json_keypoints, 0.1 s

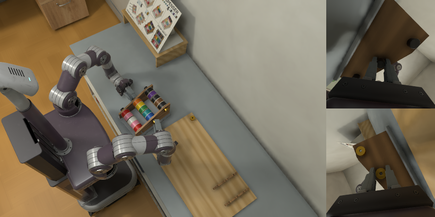R 422 -93 88, 38 91 -16, -26 -6 -96, 29. L 396 113 87, 11 -99 0, 43 5 90, 23. Base. Camera 86 -603 1548, 26 35 -90, 83 -55 2
{"right": {"points": [376.3, -202.6, 107.9, 428.2, -91.7, 112.2, 415.4, -94.8, 64.8]}, "left": {"points": [382.6, 231.9, 86.9, 405.5, 113.8, 106.5, 387.2, 111.6, 67.7]}, "base": [0.0, 0.0, 0.000]}

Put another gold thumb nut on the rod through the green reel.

{"right": {"points": [375.9, -198.6, 108.0, 424.1, -88.6, 98.5, 418.8, -89.9, 78.8]}, "left": {"points": [382.5, 232.4, 86.8, 400.2, 113.7, 95.7, 391.9, 112.8, 77.5]}, "base": [0.1, 0.0, 0.000]}
